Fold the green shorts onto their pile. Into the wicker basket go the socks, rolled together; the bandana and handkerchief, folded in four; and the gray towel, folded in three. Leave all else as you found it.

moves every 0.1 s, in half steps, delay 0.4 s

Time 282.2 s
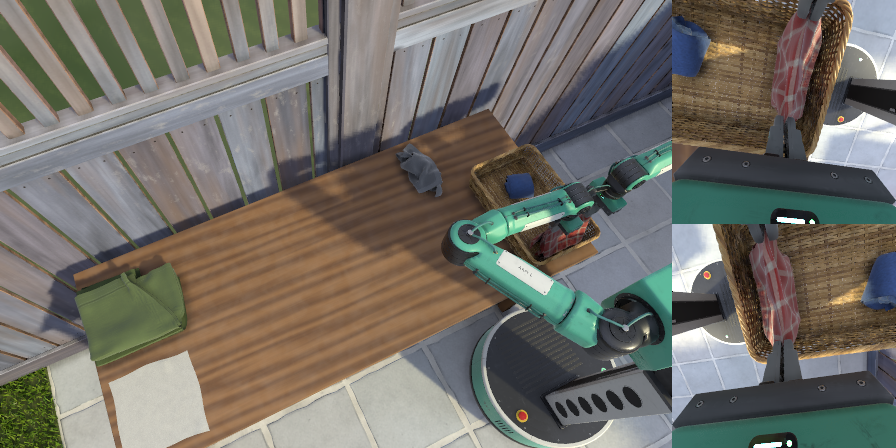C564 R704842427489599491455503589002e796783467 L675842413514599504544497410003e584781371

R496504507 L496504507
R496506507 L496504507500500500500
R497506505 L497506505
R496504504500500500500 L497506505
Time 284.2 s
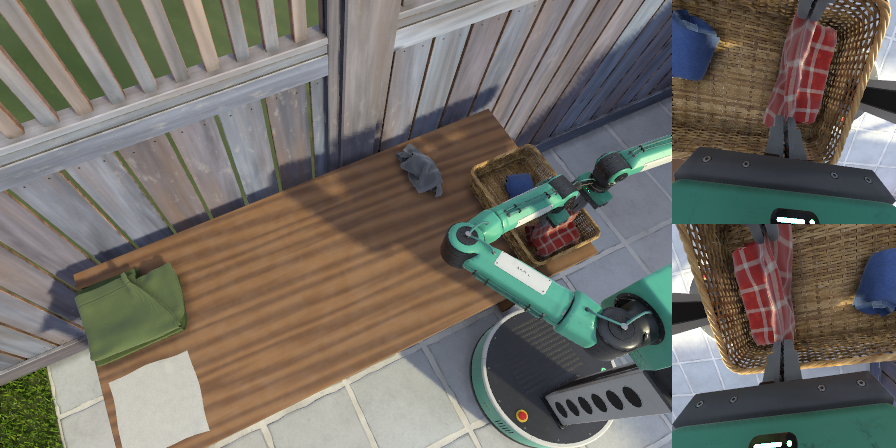C564 R699850436491599487455507589002e794788467 L671850422516599500544493411003e585786371

R496506507 L497508505
R496506507 L496506504
R497506505498500499500 L496506504
R498506504 L497506505
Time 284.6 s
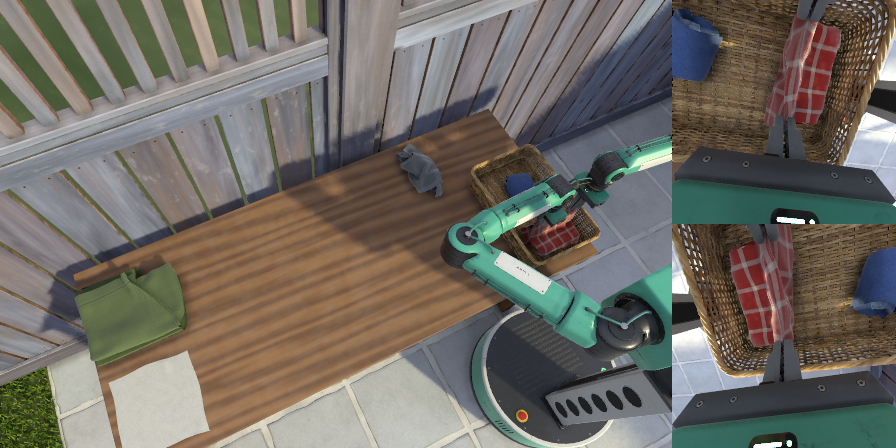C564 R698852437491599487455507589002e794788467 L670852423516599500544493411003e585787372

R496508504 L496506507
R496508504 L496506507
R497506505 L497506505498500499500
R497506505 L497506505
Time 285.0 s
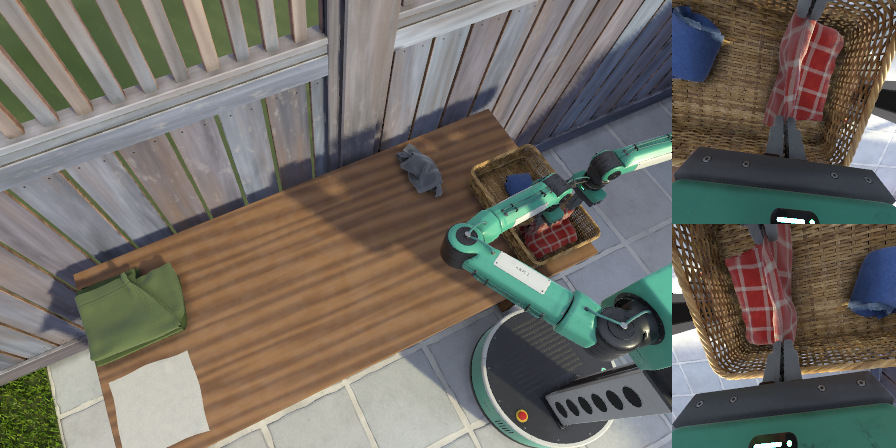C564 R698853439491599486455508589002e794789467 L670853424516599499544492411003e585788372

R497506505 L497506505
R497506505498502499500 L496508504
R497506505 L496506504
R496506504 L497506505
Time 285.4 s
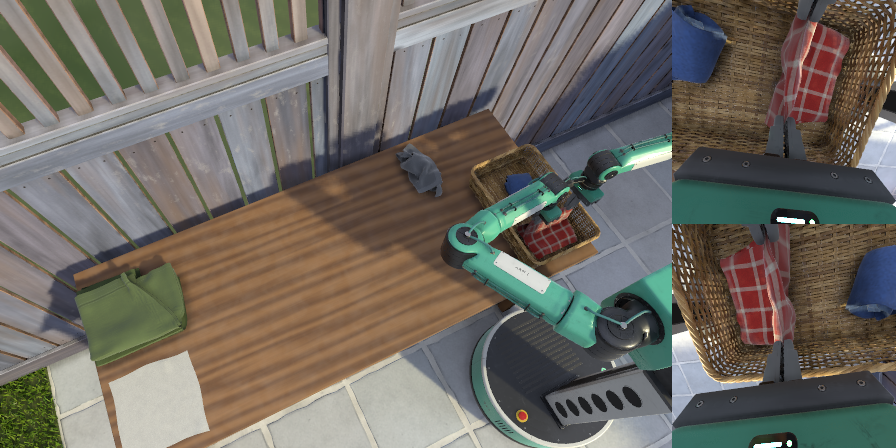C564 R697855441491599486455508589002e793790467 L669855426517599499544491411003e585789372

R496506504 L497506505
R497506505 L497506505
R497506505 L497506505498500499500
R497508505 L497506505
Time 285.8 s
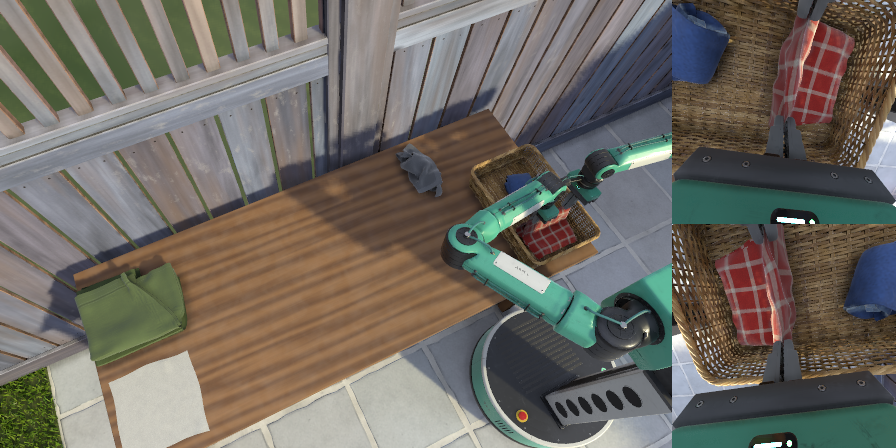C564 R696857442491599485456509589002e792791467 L668857428517599499544491411003e586790372

R497508505 L497506505
R497506505498500499500 L497506505
R496506507 L497508505
R496506507 L496508504
